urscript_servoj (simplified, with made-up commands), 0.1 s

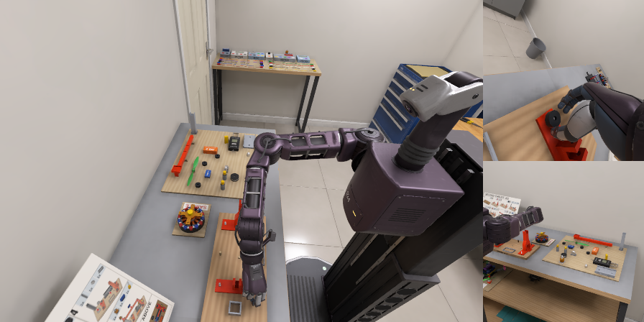R joints 86 2 -110 89 99 -33 -36, 396 193 895, 16 7 -99, -38 93 0, 30, tips 10 17 105, 20 59 105, 5 59 105, -8 33 55, -18 32 50. Torso joints 685. Base. Camera 441 433 1614, 3 -75 -66, -100 -7 4
servoj([1.4962, 0.0377, -1.9143, 1.5509, 1.7196, -0.5781, -0.6227])
rq_move(159)
set_thumb([0.010, 0.017, 0.105])
set_index([0.020, 0.059, 0.105])
set_middle([0.005, 0.059, 0.105])
set_ring([-0.008, 0.033, 0.055])
set_little([-0.018, 0.032, 0.050])
set_torso([0.685])
set_base([0.000, 0.000, 0.0000])

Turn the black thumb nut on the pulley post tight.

servoj([1.5266, 0.0545, -1.9502, 1.6438, 1.6410, -0.5364, -0.5052])
rq_move(200)
set_thumb([0.013, 0.021, 0.105])
set_base([0.000, 0.000, 0.0002])
